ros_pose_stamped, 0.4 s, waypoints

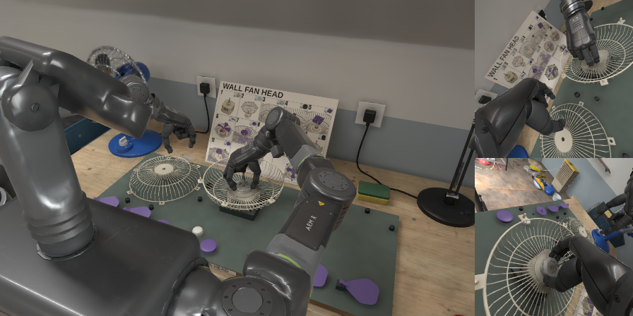R 541 3 97, 0 -1 -100, -37 93 0, 38, tips 15 18 124, 24 71 126, 6 71 125, -10 40 66, -22 39 60. L 551 212 172, 0 0 -100, -77 64 0, 32, tips 15 -14 124, 15 -79 125, 6 -43 74, -10 -40 66, -21 -39 59. Base. Camera -187 -304 714, 76 34 -55, 40 -92 -1
right_pose: {position: {x: 0.5411, y: 0.0026, z: 0.0971}, orientation: {x: 0.189, y: -0.982, z: 0.003, w: 0.002}}
right_gripper: {position: 0.0383}
right_thumb: {thumb_x: 0.0154, thumb_y: 0.0178, thumb_z: 0.1243}
right_index: {index_x: 0.0239, index_y: 0.0713, index_z: 0.1255}
right_middle: {middle_x: 0.0061, middle_y: 0.0709, middle_z: 0.1254}
right_ring: {ring_x: -0.0100, ring_y: 0.0403, ring_z: 0.0663}
right_little: {little_x: -0.0215, little_y: 0.0391, little_z: 0.0597}
left_pose: {position: {x: 0.5514, y: 0.2116, z: 0.1719}, orientation: {x: 0.422, y: -0.907, z: 0.001, w: 0.001}}
left_gripper: {position: 0.0319}
left_thumb: {thumb_x: 0.0152, thumb_y: -0.0141, thumb_z: 0.1243}
left_index: {index_x: 0.0151, index_y: -0.0788, index_z: 0.1253}
left_middle: {middle_x: 0.0063, middle_y: -0.0432, middle_z: 0.0744}
left_ring: {ring_x: -0.0098, ring_y: -0.0399, ring_z: 0.0662}
left_little: {little_x: -0.0210, little_y: -0.0392, little_z: 0.0595}
base: {forward: 0.0000, left: 0.0000, turn_left: 0.000}

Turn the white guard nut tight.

right_pose: {position: {x: 0.5422, y: 0.0023, z: 0.0960}, orientation: {x: -0.062, y: -0.998, z: 0.004, w: -0.001}}
right_gripper: {position: 0.0208}
right_thumb: {thumb_x: 0.0164, thumb_y: 0.0334, thumb_z: 0.1211}
right_index: {index_x: 0.0230, index_y: 0.0629, index_z: 0.1234}
right_middle: {middle_x: 0.0056, middle_y: 0.0624, middle_z: 0.1229}
right_ring: {ring_x: -0.0100, ring_y: 0.0402, ring_z: 0.0611}
right_little: {little_x: -0.0201, little_y: 0.0391, little_z: 0.0544}
left_pose: {position: {x: 0.5514, y: 0.2111, z: 0.1718}, orientation: {x: 0.423, y: -0.906, z: 0.000, w: 0.002}}
left_thumb: {thumb_x: 0.0154, thumb_y: -0.0141, thumb_z: 0.1242}
left_index: {index_x: 0.0153, index_y: -0.0784, index_z: 0.1261}
left_middle: {middle_x: 0.0063, middle_y: -0.0431, middle_z: 0.0744}
left_ring: {ring_x: -0.0099, ring_y: -0.0399, ring_z: 0.0662}
left_little: {little_x: -0.0207, little_y: -0.0392, little_z: 0.0595}
base: {forward: 0.0002, left: 0.0002, turn_left: -0.001}
